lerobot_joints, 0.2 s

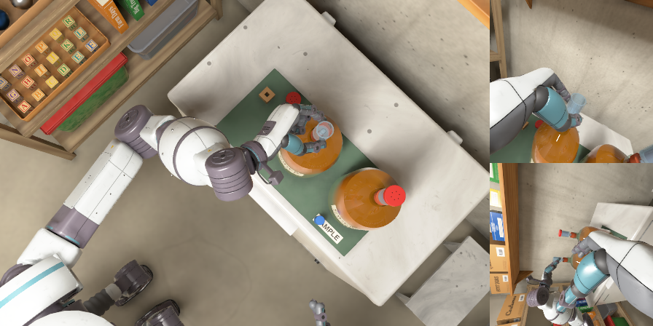R joints 75 37 18 143 76 -85 132, 557 -208 397, 30 94 17, 89 -21 -41, 119, tips 21 -14 152, 30 130 154, 6 130 155. L joints 109 23 -35 108 23 -103 101, 865 79 352, 60 -50 -62, -68 -72 -8, 18, tips 27 -31 153, 23 -84 155, 8 -56 78. Torso joints 275. Base. Camera 617 33 1403, 7 9 -99, 79 -61 0
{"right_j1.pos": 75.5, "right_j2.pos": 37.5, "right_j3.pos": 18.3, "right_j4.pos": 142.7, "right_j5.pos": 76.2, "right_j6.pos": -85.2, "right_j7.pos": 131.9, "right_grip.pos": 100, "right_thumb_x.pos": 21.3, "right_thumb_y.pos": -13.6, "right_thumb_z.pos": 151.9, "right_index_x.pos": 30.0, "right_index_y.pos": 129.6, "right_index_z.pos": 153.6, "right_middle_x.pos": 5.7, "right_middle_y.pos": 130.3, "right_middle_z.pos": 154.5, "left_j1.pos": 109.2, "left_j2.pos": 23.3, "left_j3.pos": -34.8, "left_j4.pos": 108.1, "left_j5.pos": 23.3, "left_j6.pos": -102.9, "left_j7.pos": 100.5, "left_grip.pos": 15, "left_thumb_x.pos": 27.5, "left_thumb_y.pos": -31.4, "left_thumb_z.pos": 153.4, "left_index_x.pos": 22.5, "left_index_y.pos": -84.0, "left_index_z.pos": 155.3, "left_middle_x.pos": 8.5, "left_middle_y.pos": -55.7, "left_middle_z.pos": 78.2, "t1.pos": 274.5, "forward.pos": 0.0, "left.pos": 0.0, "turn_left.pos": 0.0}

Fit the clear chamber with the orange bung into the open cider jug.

{"right_j1.pos": 75.4, "right_j2.pos": 37.5, "right_j3.pos": 18.4, "right_j4.pos": 142.7, "right_j5.pos": 76.3, "right_j6.pos": -85.2, "right_j7.pos": 131.9, "right_grip.pos": 100, "right_thumb_x.pos": 21.2, "right_thumb_y.pos": -13.5, "right_thumb_z.pos": 151.9, "right_index_x.pos": 30.0, "right_index_y.pos": 129.5, "right_index_z.pos": 153.6, "right_middle_x.pos": 5.7, "right_middle_y.pos": 130.2, "right_middle_z.pos": 154.5, "left_j1.pos": 109.3, "left_j2.pos": 23.2, "left_j3.pos": -34.4, "left_j4.pos": 107.5, "left_j5.pos": 24.4, "left_j6.pos": -103.3, "left_j7.pos": 101.2, "left_grip.pos": 3, "left_thumb_x.pos": 30.0, "left_thumb_y.pos": -49.3, "left_thumb_z.pos": 148.4, "left_index_x.pos": 25.2, "left_index_y.pos": -65.8, "left_index_z.pos": 150.5, "left_middle_x.pos": 8.4, "left_middle_y.pos": -55.7, "left_middle_z.pos": 78.5, "t1.pos": 275.0, "forward.pos": 0.0, "left.pos": 0.0, "turn_left.pos": 0.0}
